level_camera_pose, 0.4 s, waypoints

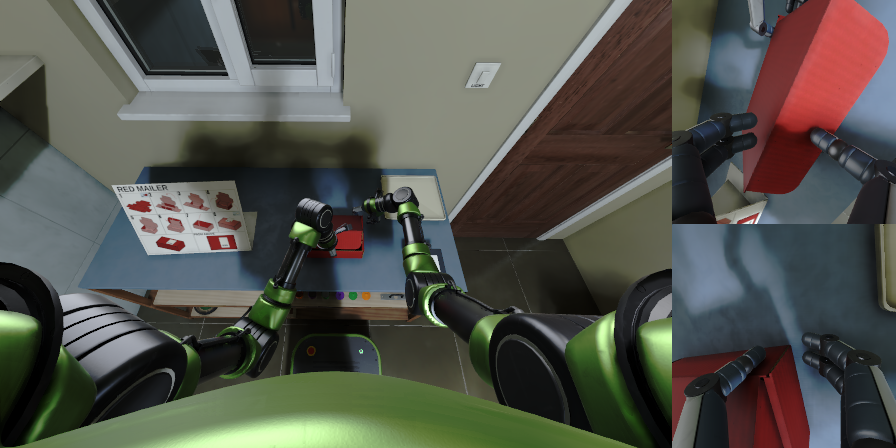R 115 861 529, -25 95 18, 95 28 -15, 39, tips 0 -29 145, 12 28 147, -12 28 147. L -26 749 393, 4 84 53, 30 50 -81, 53, tips 0 36 133, 12 -34 134, -12 -34 133. Base. Camera 911, 0 87 50, 100 0 0
R529715382475595518595528485039t500500500i500500500m500500500 L494687348504584553530550419053t500500500i500500500m500500500 B500500500

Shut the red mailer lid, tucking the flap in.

Rt500500501 L493694351501583556524554419053t500501500
